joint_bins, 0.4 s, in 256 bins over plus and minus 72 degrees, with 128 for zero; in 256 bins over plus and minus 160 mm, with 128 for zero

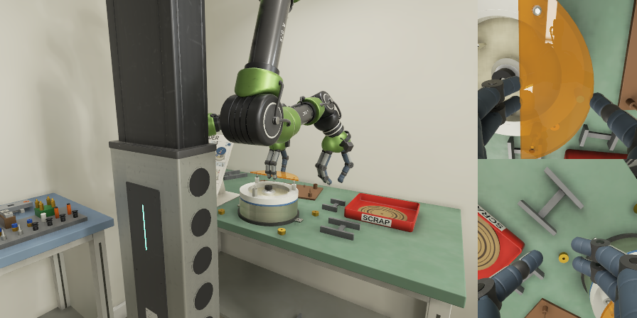R joints 0 -28 127 -26 -68 -138, 337 -267 163, 0 0 -100, -77 64 0, 30, tips 0 -24 145, 12 23 146, -12 23 146. L joints -49 -4 105 -30 -75 -129, 381 -42 140, -1 1 -100, 100 1 -1, 69, tips 0 42 145, 12 -44 147, -12 -44 146. Torso joints 826. Base. Camera -543 -542 409, 79 58 -20, 59 -81 -1

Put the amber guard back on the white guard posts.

128 128 128 128 128 128 61 128 128 128 128 128 128 128 128 128 128 128 127 128 129 129 109 128 128 128 128 128 128 128 128 128 128 128 128 128
